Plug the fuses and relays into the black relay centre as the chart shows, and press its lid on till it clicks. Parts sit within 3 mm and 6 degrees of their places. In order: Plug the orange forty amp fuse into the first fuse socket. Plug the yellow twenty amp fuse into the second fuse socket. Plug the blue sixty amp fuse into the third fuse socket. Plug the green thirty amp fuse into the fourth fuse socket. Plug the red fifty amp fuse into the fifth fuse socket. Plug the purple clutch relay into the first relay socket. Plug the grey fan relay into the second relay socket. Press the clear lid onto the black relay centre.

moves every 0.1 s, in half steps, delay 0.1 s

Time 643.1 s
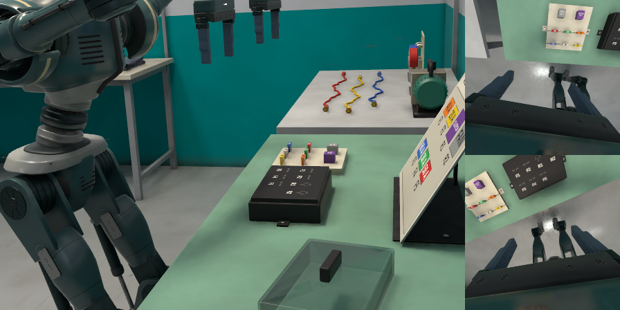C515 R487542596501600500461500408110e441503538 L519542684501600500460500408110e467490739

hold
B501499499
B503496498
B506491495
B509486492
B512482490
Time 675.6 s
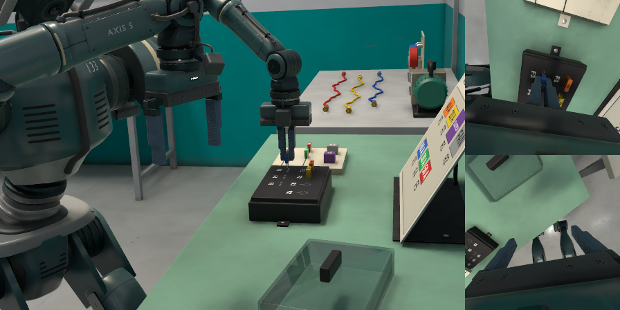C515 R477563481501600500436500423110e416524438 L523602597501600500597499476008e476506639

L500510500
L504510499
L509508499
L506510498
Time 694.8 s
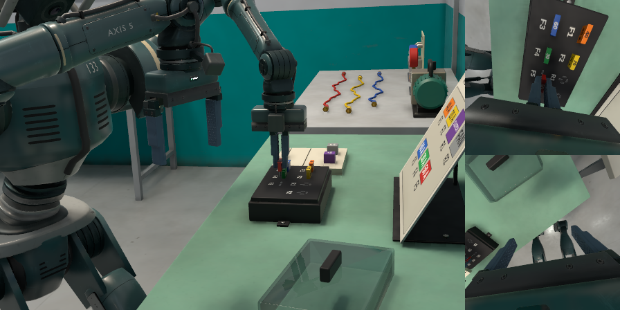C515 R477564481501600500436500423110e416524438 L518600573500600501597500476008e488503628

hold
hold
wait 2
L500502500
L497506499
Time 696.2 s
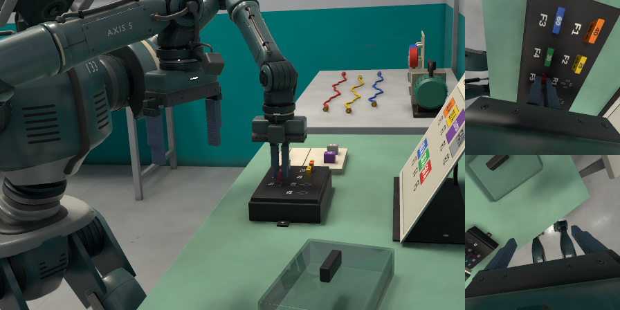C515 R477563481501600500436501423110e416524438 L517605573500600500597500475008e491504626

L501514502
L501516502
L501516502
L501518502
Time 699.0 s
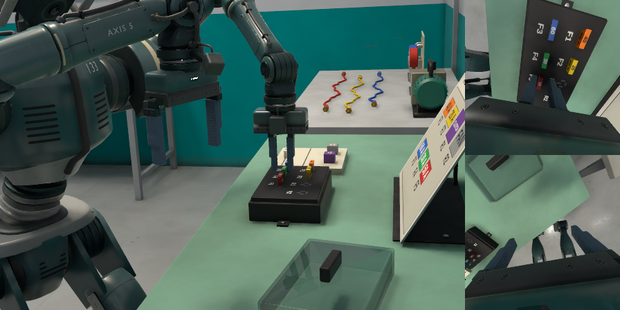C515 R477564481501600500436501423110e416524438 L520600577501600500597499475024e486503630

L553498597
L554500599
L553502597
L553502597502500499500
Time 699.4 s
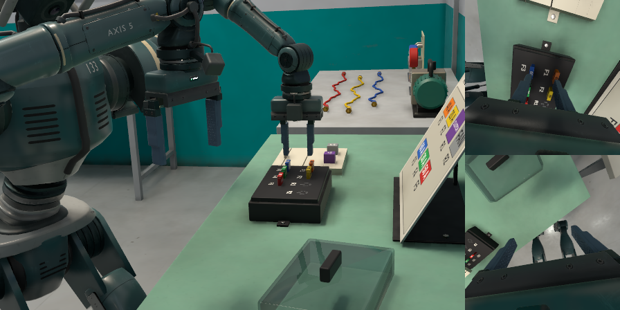C515 R477564481501600500436501423110e416524438 L531598597500600500597500475044e480505637

L553502597
L553500597
L554500596
L551506591
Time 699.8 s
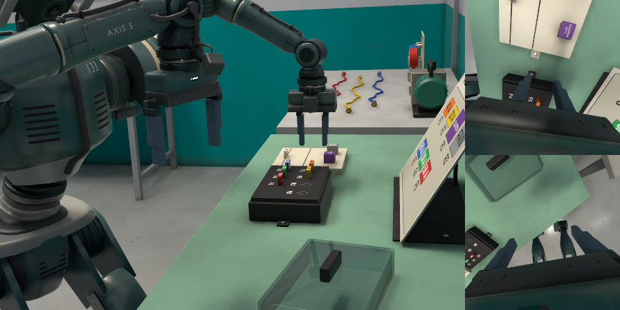C515 R477564481501600500436501423110e416524438 L542598618501600500597499476044e479510641

L548514586
L537526567
L526538545
L513538523
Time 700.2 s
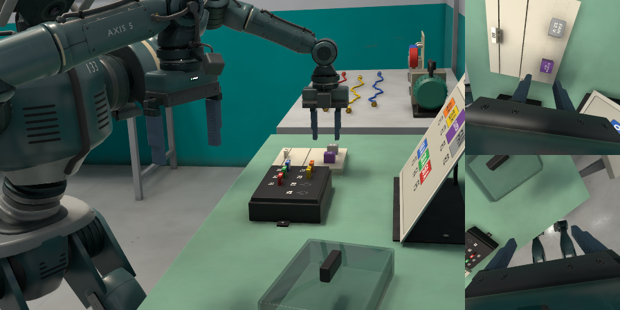C515 R477564481501600500436501423110e416524438 L551601635501600500597499476044e482517643

L504530509
L501514502
L500504500
hold
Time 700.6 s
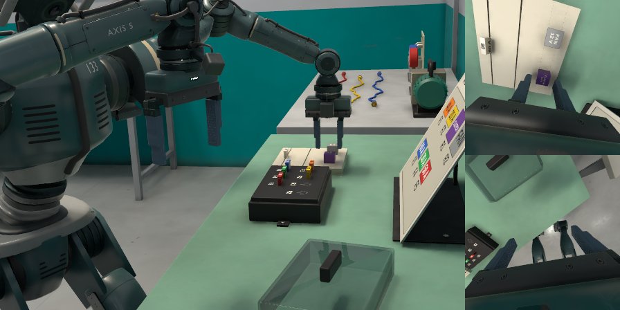C515 R477564481501600500436501423110e416524438 L553607638501600500597499476044e485521643

hold
hold
L503520498
L502538496
L501542497
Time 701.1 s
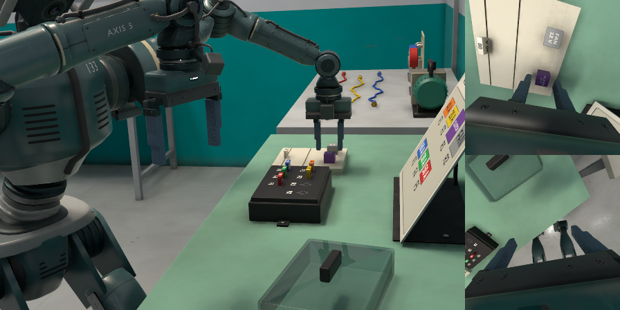C515 R477564481501600500436501423110e416524438 L553609638501600501597499475044e485522643

L500530500
L500518500
hold
hold
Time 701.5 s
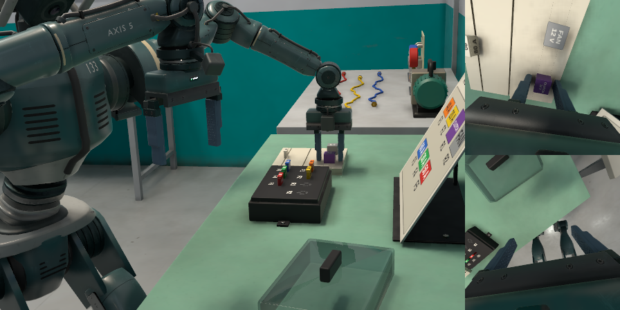C515 R477564481501600500436500423110e416524438 L553615638501600501597499476044e487525643

L500498500500500500460
L500498500500500500460
L500500500500500500460
L500500500500500500467
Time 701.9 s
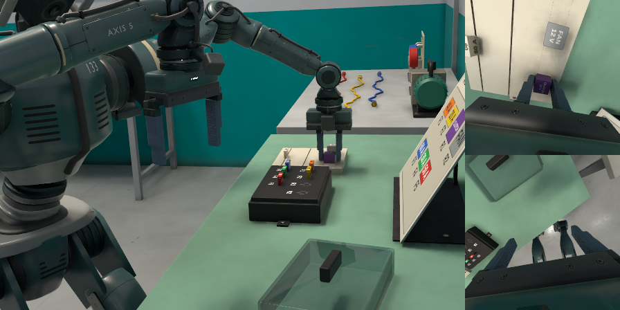C515 R477564481501600500436500423110e416524438 L553615638501600501597499476029e487525643

hold
hold
L500496500
L500474500
L501448497e488470496
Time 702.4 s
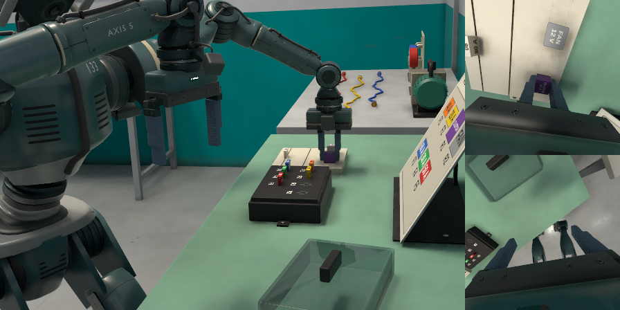C515 R477564481501600500436500423110e416524438 L553614638501600501597499476027e487525643

L497422488e481456493
L492412474
L482426447
L474448421
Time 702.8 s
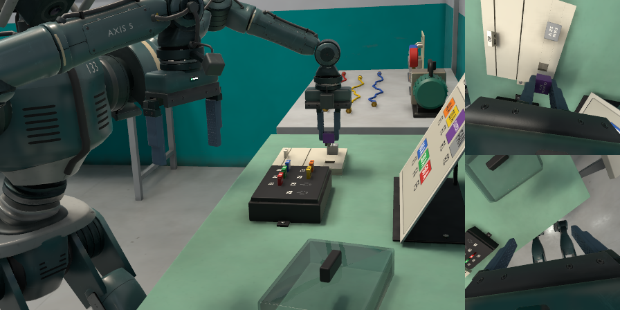C515 R477564481501600500436500423110e416524438 L552598634501600501597499476027e483517642

L467476404
L467492400
L466500398
L467500397e511482481
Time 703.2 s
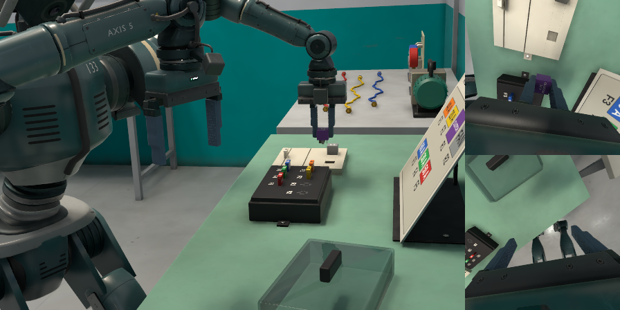C515 R477564481501600500436500423110e416524438 L546594614501600501597499476027e481511640

L466500395e518484476
L467500397
L466500398
L467500400
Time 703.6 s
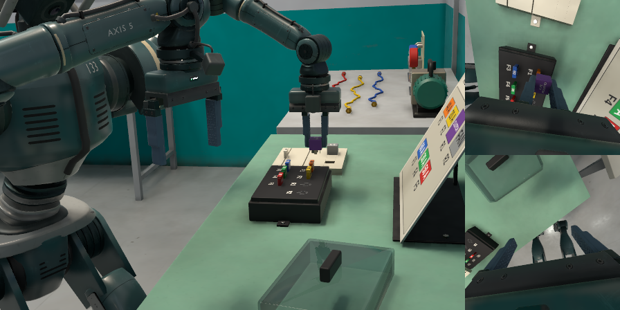C515 R477564481501600500436500423110e416524438 L539594593501600501597499475027e484508635

L469502403e533494466
L472508411e535494462
L477522433e533500466
L486534457e528506474
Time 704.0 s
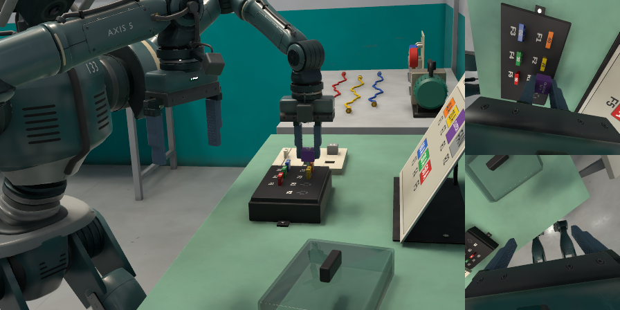C515 R477564481501600500436500423110e416524438 L532596572501600501597500475027e493507626

L494534480
L498526494
L500514500
hold
